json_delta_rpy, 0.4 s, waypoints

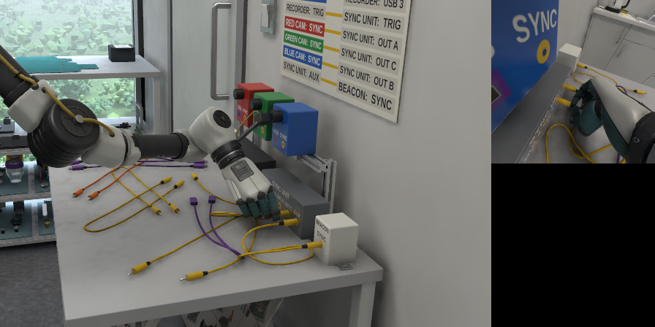R 355 -680 22, 28 -32 -91, -70 -71 4, 0, tips 12 41 105, 18 55 109, 7 45 63, -10 43 56, -22 42 51. Base. Camera -649 -1070 494, 87 39 -31, 42 -91 3

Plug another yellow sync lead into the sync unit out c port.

{"arm": {"position": {"x": 2.0, "y": -1.4, "z": 1.0}, "rotation": {"roll": -0.6, "pitch": -0.8, "yaw": 0.9}, "thumb": {"thumb_x": 9.4, "thumb_y": 22.7, "thumb_z": -16.8}, "index": {"index_x": 7.0, "index_y": -26.3, "index_z": -23.0}, "ring": {"ring_x": -0.1, "ring_y": -0.6, "ring_z": 0.5}, "little": {"little_x": 0.3, "little_y": 0.0, "little_z": 0.0}}, "base": {"forward": 0.4, "left": -0.3, "turn_left": 0.1}}
